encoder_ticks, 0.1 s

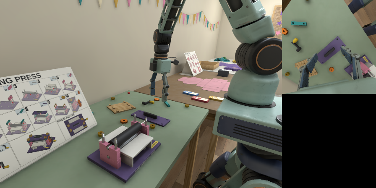R joints -28 28 -44 125 33 39 78, 408 -65 928, 0 1 -100, -89 46 1, 94. Torso joints 384. Base. Camera 43 638 1203, 53 -79 -33, -83 -56 3
1732,2371,1544,3471,2424,2493,2930,94,384,0,0,2048

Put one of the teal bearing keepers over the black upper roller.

1834,2417,1556,3429,2458,2499,2883,94,384,0,0,2048
